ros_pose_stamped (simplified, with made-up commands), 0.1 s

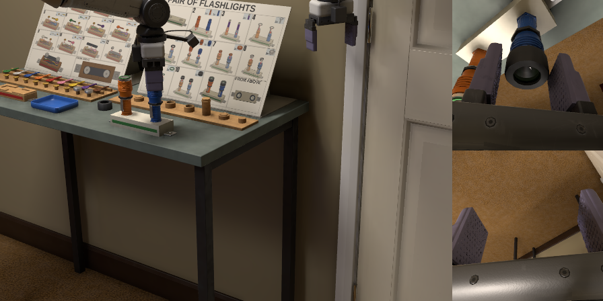R 104 -251 207, 0 -3 -100, 4 -100 3, 94. L 191 172 125, 0 0 -100, -98 18 0, 49. Base. Camera -1505 541 609, 89 -29 -36, -31 -95 -1
right_pose: {position: {x: 0.1036, y: -0.2507, z: 0.2066}, orientation: {x: 1.000, y: 0.019, z: 0.000, w: 0.016}}
right_gripper: {position: 0.0940}
left_pose: {position: {x: 0.1913, y: 0.1724, z: 0.1250}, orientation: {x: 0.642, y: -0.767, z: 0.001, w: 0.003}}
left_gripper: {position: 0.0487}
base: {forward: 0.0000, left: 0.0000, turn_left: 0.000}

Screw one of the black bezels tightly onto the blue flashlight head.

right_pose: {position: {x: 0.1038, y: -0.2508, z: 0.2066}, orientation: {x: 1.000, y: 0.019, z: 0.000, w: 0.017}}
left_pose: {position: {x: 0.1920, y: 0.1718, z: 0.1238}, orientation: {x: 0.803, y: -0.596, z: 0.000, w: -0.002}}
base: {forward: -0.0001, left: 0.0000, turn_left: 0.000}
